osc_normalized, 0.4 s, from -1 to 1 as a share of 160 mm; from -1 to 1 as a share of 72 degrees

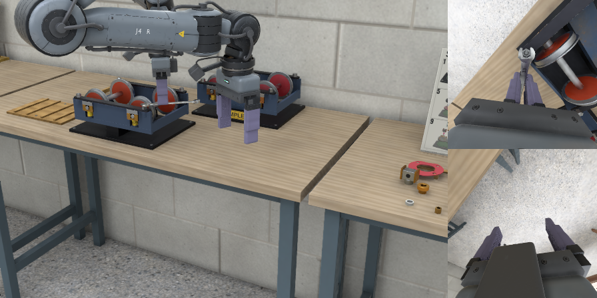R 160 -246 210, 0 0 -100, 0 -100 0, 94. L 209 226 136, -3 -11 -99, 39 91 -11, 13. Base. Camera -439 -1191 638, 47 79 -39, 86 -52 0

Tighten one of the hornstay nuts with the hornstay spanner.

[0.000, 0.000, 0.000, 0.000, 0.000, 0.000, -1.00, 0.000, -0.001, -0.018, 0.084, -0.012, -0.002, 0.87, 0.000, 0.000, 0.000]
